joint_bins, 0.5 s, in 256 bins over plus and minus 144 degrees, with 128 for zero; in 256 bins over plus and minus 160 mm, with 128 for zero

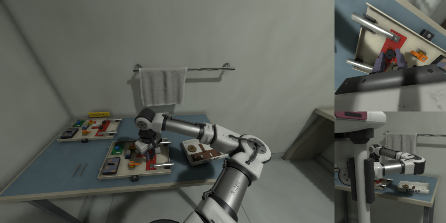R joints 56 92 -78 131 99 -98 -146, 593 54 37, 0 -1 -100, -66 75 0, 29. Torso joints 481. Base. Camera 259 -5 519, 83 -5 -56, -6 -100 0

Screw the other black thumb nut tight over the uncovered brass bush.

128 128 128 128 128 128 128 28 128 128 128 128
